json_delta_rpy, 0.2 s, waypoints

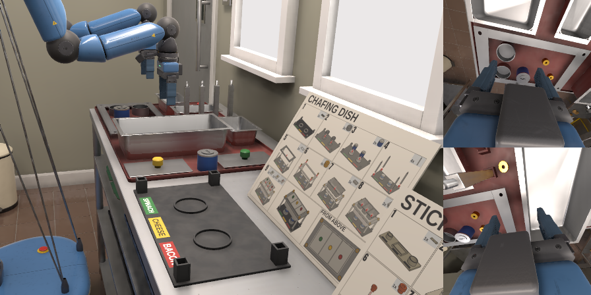R 512 -186 143, 0 0 -100, 0 -100 0, 82. L 511 113 173, 0 0 -100, 0 -100 0, 82. Base. Camera 127 -1649 490, 35 88 -32, 93 -36 4

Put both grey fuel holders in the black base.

{"right": {"position": {"x": -0.1, "y": -1.4, "z": -0.2}, "rotation": {"roll": 0.1, "pitch": 0.0, "yaw": 0.0}}, "left": {"position": {"x": -0.2, "y": -1.4, "z": 0.3}, "rotation": {"roll": 0.1, "pitch": 0.0, "yaw": 0.0}}, "base": {"forward": -0.4, "left": 43.0, "turn_left": -0.3}}
